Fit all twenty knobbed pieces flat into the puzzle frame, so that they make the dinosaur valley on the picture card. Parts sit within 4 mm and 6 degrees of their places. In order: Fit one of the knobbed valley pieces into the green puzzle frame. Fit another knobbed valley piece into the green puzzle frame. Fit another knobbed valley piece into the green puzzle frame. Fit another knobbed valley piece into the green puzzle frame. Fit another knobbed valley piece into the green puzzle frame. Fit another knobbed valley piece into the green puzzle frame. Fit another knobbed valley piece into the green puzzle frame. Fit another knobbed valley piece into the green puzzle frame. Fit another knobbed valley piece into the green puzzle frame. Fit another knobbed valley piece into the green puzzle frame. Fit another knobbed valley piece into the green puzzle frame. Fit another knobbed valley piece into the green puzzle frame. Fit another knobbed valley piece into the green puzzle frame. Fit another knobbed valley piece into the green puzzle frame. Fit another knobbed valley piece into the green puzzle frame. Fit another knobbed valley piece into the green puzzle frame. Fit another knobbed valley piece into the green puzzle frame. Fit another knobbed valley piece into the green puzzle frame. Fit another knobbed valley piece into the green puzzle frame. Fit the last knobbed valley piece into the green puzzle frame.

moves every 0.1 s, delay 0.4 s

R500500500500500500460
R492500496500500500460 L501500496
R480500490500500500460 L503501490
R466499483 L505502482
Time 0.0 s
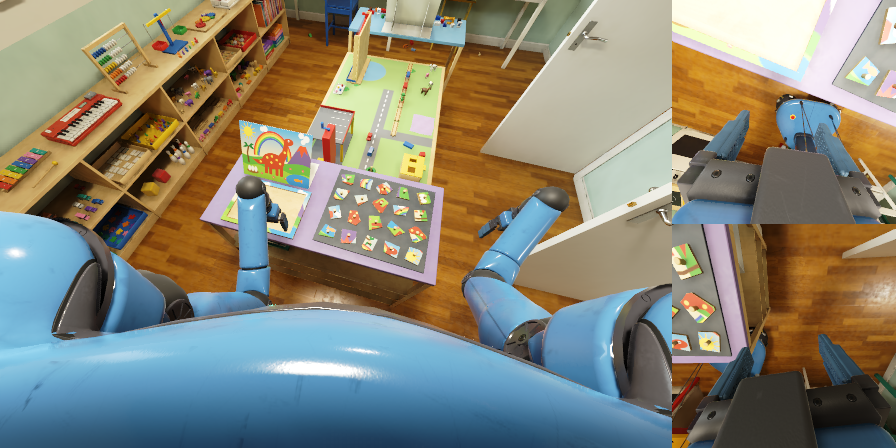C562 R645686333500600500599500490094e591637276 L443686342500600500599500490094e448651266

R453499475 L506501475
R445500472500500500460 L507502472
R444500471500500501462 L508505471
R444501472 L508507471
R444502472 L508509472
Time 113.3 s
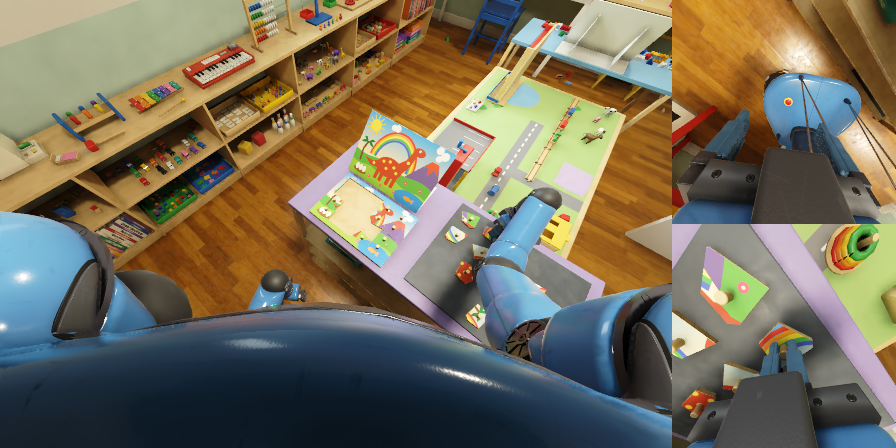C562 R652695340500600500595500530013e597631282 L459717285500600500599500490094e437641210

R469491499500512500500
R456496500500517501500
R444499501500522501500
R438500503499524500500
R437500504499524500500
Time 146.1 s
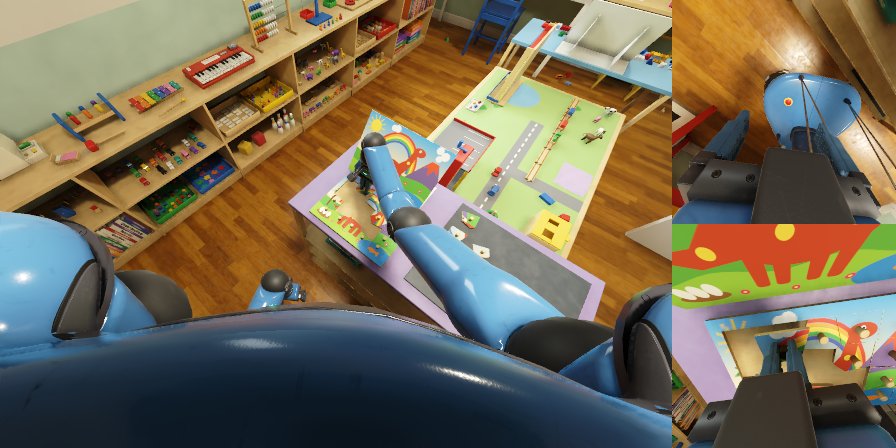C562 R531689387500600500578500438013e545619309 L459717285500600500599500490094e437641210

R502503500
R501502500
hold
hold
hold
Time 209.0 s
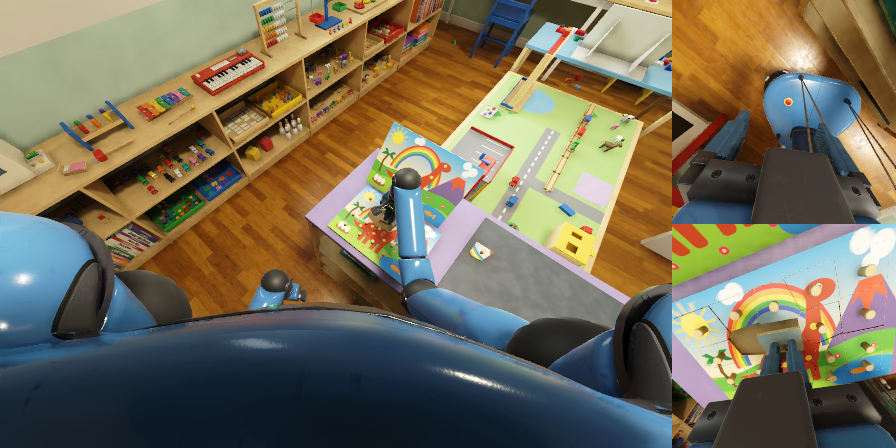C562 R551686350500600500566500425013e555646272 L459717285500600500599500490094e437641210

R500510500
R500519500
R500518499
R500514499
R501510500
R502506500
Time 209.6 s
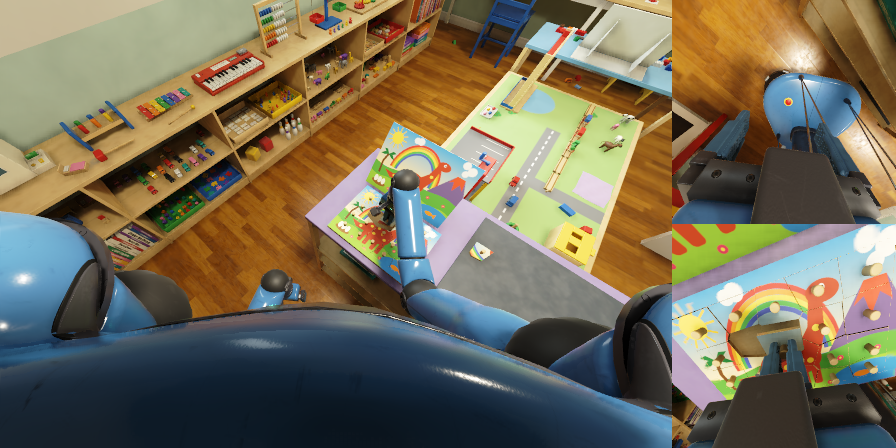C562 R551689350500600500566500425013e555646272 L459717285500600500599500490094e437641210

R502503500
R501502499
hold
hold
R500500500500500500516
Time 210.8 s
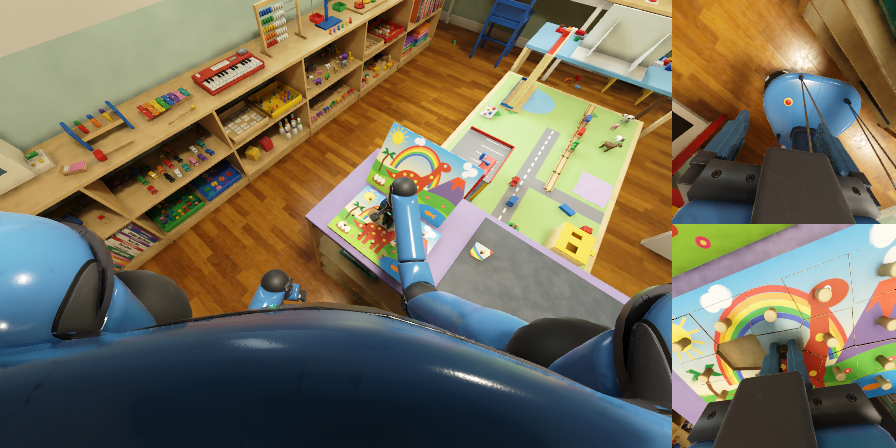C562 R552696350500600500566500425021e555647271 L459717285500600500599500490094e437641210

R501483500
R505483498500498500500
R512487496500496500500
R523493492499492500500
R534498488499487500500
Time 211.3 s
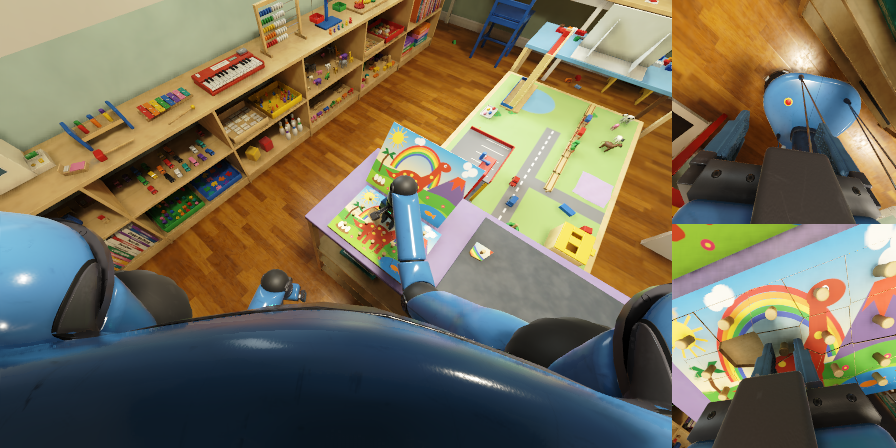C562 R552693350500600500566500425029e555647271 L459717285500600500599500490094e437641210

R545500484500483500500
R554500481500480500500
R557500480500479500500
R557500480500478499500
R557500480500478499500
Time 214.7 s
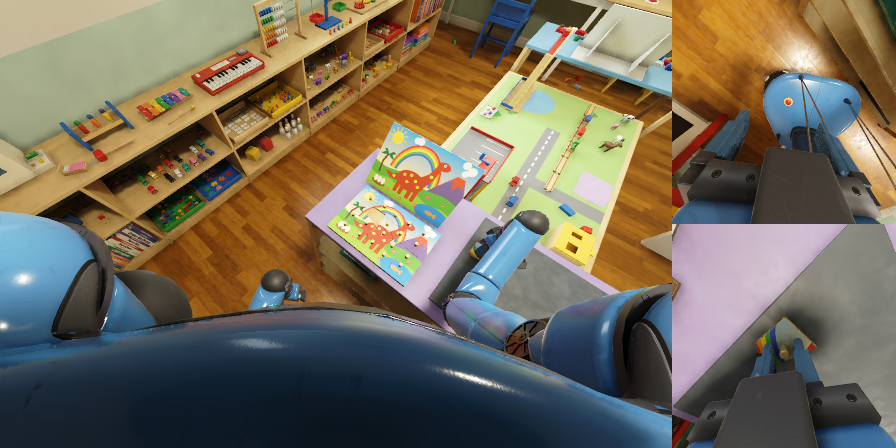C562 R635695321500600500597500524029e580646264 L459717285500600500599500490094e437641210

R500495500
R500488500
R497483500500501500500
R492481501500503501500
R482485502499508501500
R470491504499513500500
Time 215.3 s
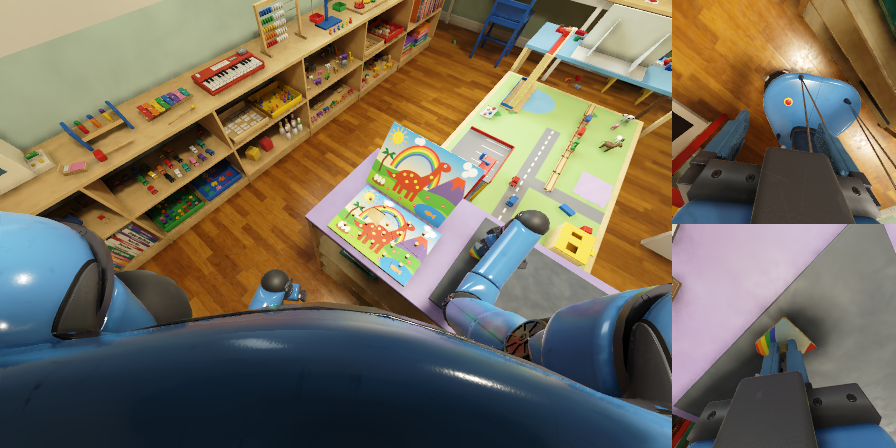C562 R635695321500600500597500524013e580646264 L459717285500600500599500490094e437641210

R458496507500517500500
R448499510500522500500
R442500513500525501500
R441500515500526501500
R442500517500526501500
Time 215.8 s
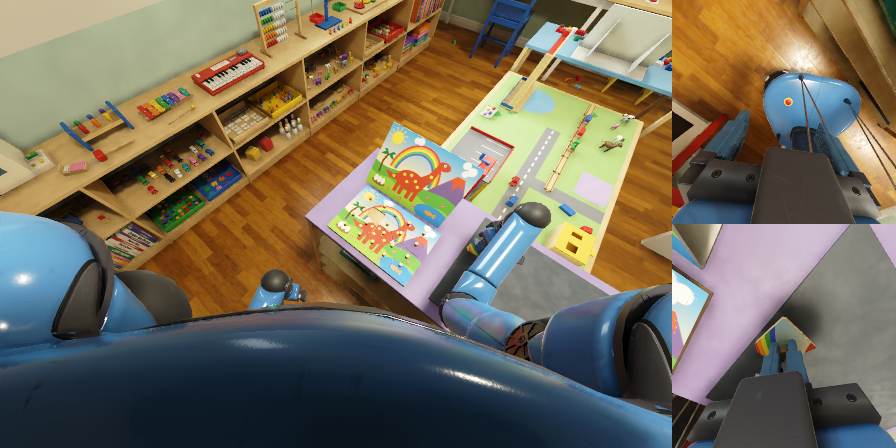C562 R627687322500600500599500512013e576647263 L459717285500600500599500490094e437641210

R442500520501525501500
R443500522501525501500
R444500524500526501500
R445500526500526501500
R446500529500526501500
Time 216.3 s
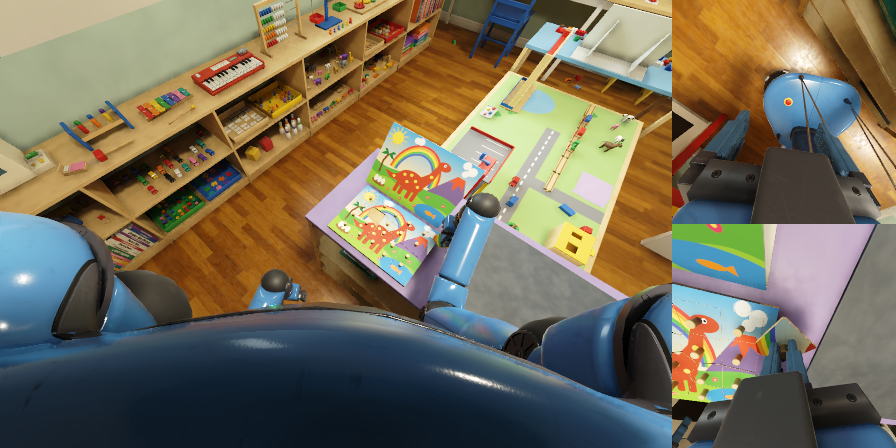C562 R596686329500600499594499466013e565649260 L459717285500600500599500490094e437641210

R447500531500525501500
R448499533501525500500
R454499531501523500500
R463499527501519501500
R473499521500514501500
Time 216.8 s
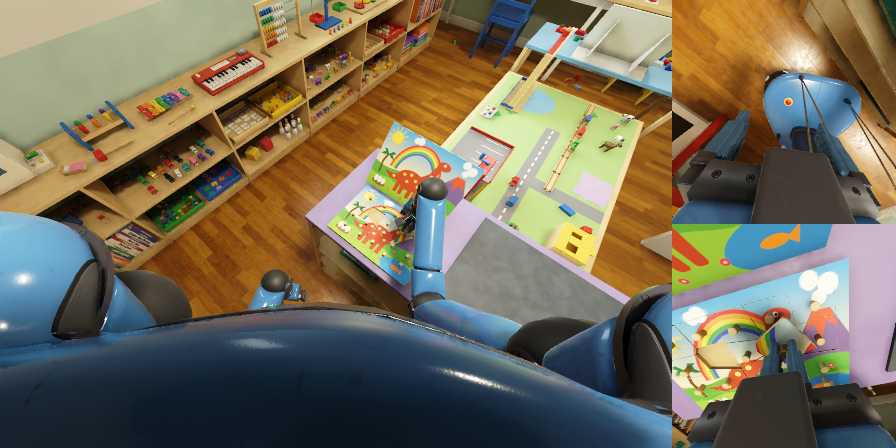C562 R565686343500600499567499425013e559648266 L459717285500600500599500490094e437641210

R483500513500509501500
R491500507501505500500
R497499504501502500500
hold
hold
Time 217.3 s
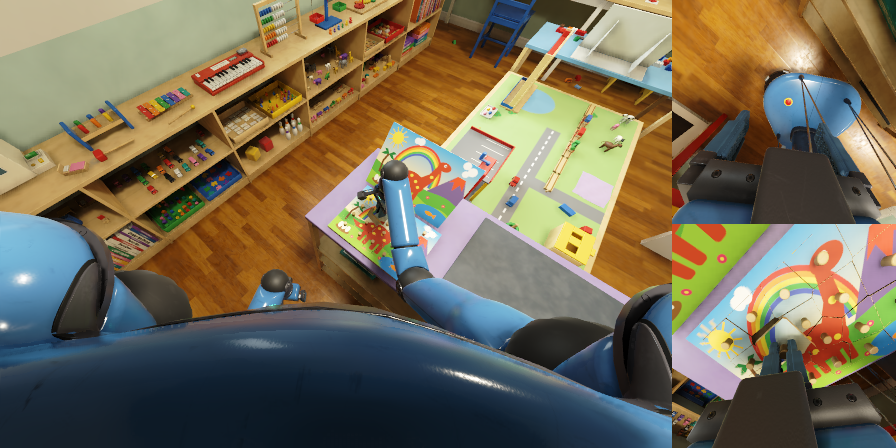C562 R543686358500600499533499406013e552643280 L459717285500600500599500490094e437641210

R500500500
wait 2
R500508500
R500516501
R500516500
R500511500
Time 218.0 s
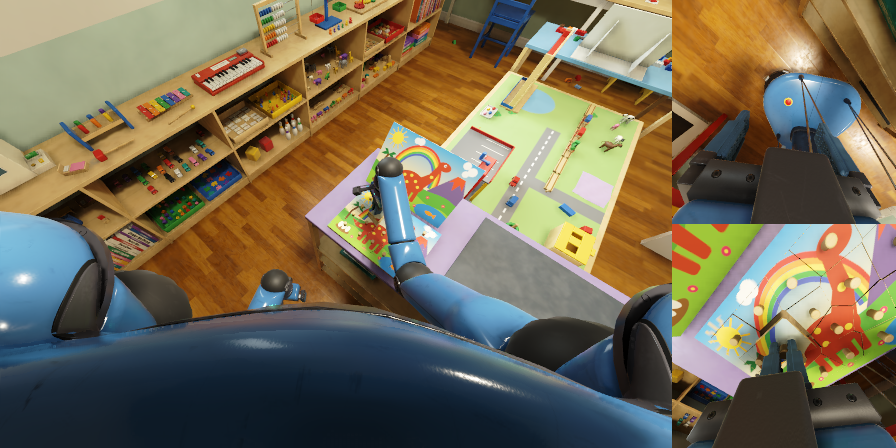C562 R540686360500600500529500404013e551642282 L459717285500600500599500490094e437641210

R500506500
R500503500
R500502500
R500503500
R500504500
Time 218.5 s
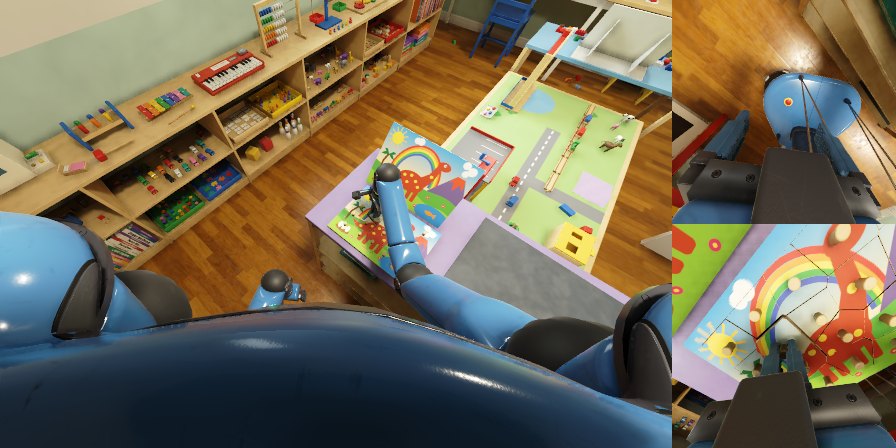C562 R540693360500600500529500404013e551642281 L459717285500600500599500490094e437641210

R500505500
R500504500
hold
hold
R500500500500500500516
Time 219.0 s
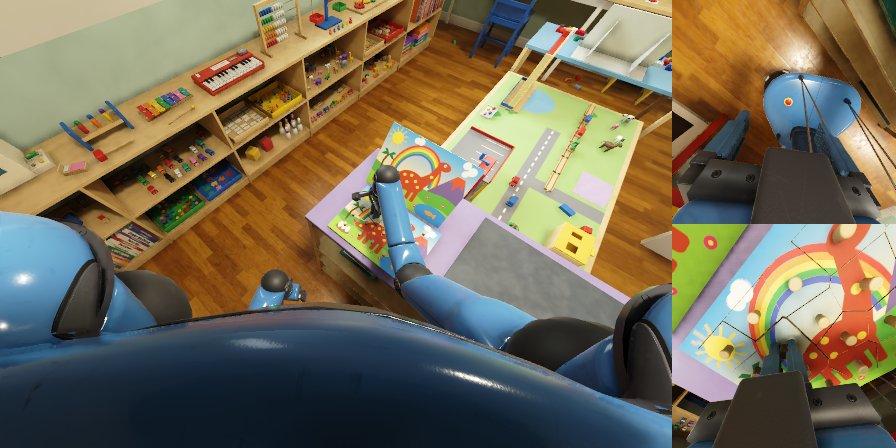C562 R540695360500600500529500404013e551642281 L459717285500600500599500490094e437641210

hold
hold
hold
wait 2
R500498499
R500491499
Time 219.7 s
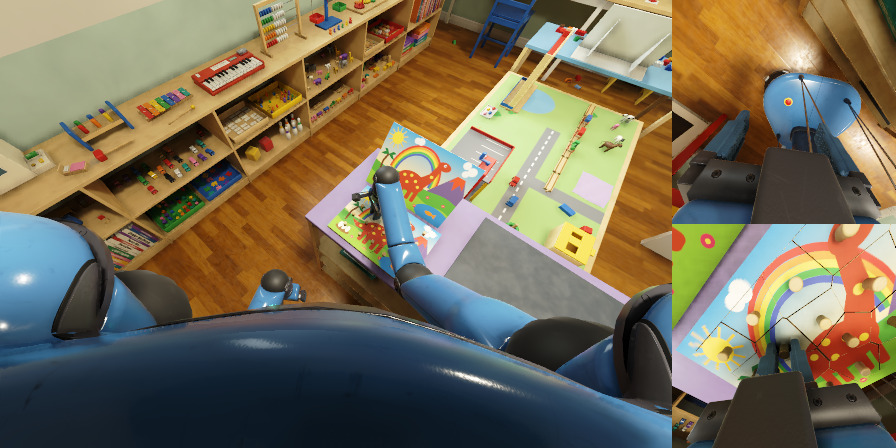C562 R540696360500600500529500404027e551642281 L459717285500600500599500490094e437641210

R500484499
R502480496500499500500
R505481489500498500500
R509487477500496500500
R514493465500495500500
R519497453499493500500
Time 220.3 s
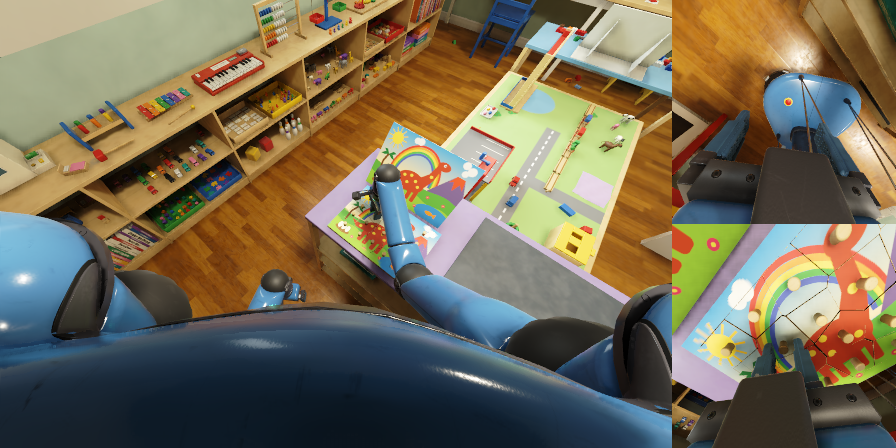C562 R540692360500600500529500404029e551642281 L459717285500600500599500490094e437641210

R522500445499491500500
R523501442500491500500
R523501441500491500500
R523501442499490499500
R524501442499490499500
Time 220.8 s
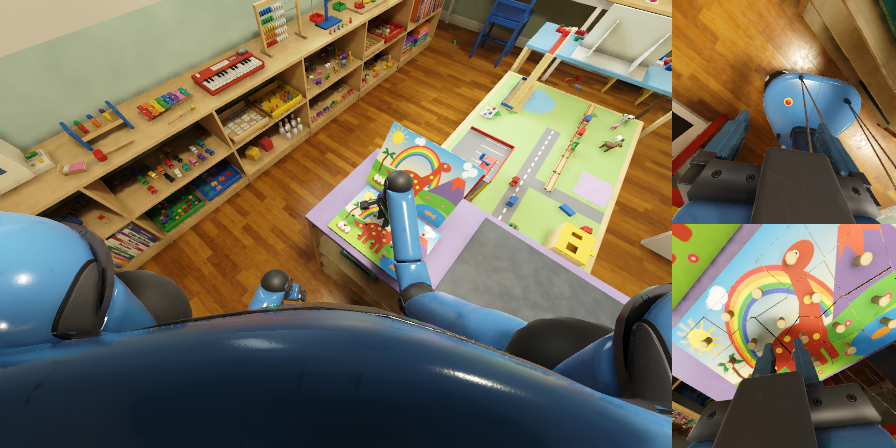C562 R546686344500600500537500407029e554648267 L459717285500600500599500490094e437641210

R524500442499491500500
R523500444499491500500
R518501454499493499500
R513501467499495499500
R507500483
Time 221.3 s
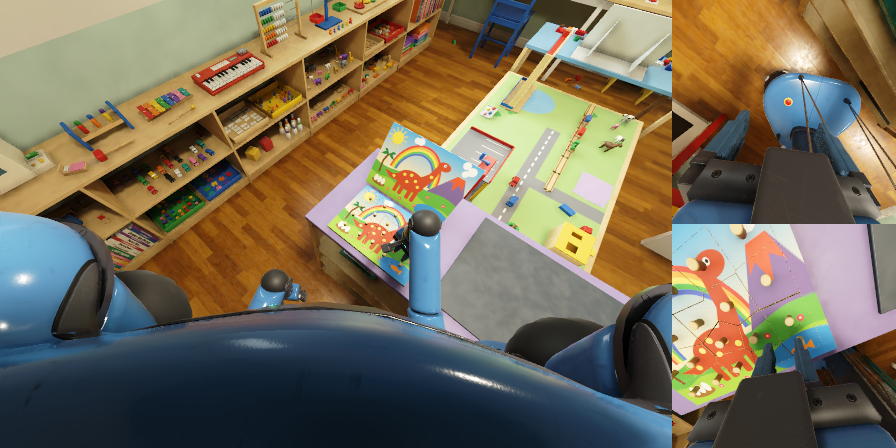C562 R559686312500600501553501415029e556652236 L459717285500600500599500490094e437641210

R502500495
hold
R500501500500500500500
hold
R500500500
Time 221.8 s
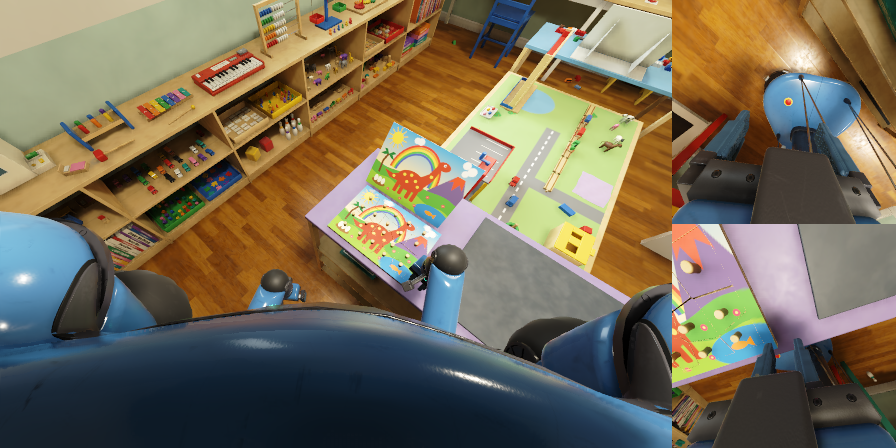C562 R568686291500600500563500422029e551648216 L459717285500600500599500490094e437641210

hold
hold
hold
hold
hold
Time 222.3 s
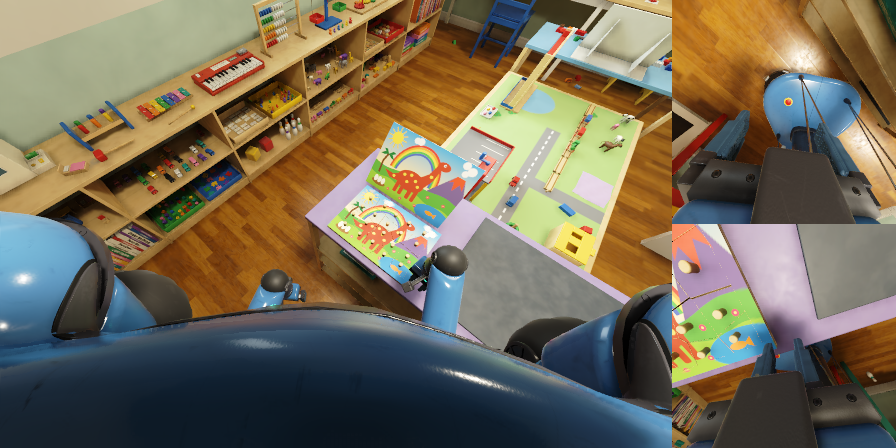C562 R568686291500600500563500422029e551648216 L459717285500600500599500490094e437641210

hold
hold
hold
hold
hold
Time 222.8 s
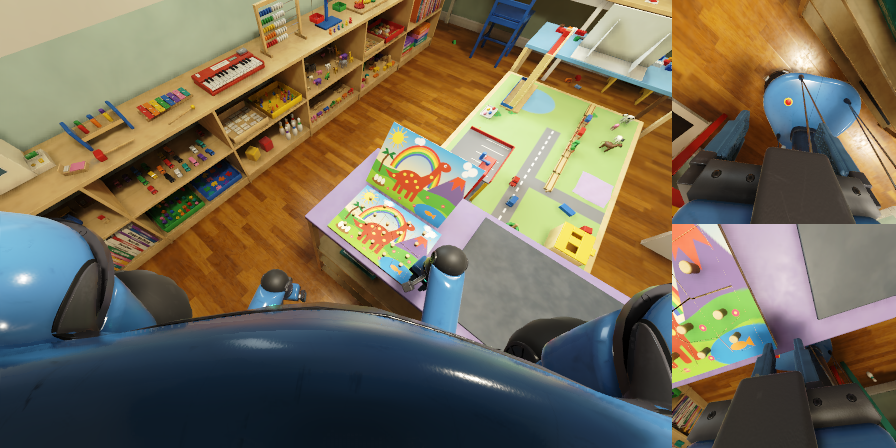C562 R568686291500600500563500422029e551648216 L459717285500600500599500490094e437641210

hold
hold
hold
hold
hold
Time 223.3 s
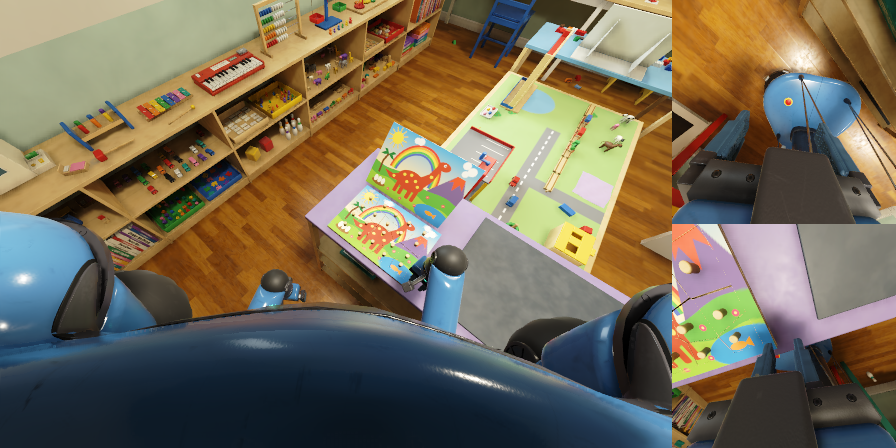C562 R568686291500600500563500422029e551648216 L459717285500600500599500490094e437641210

done
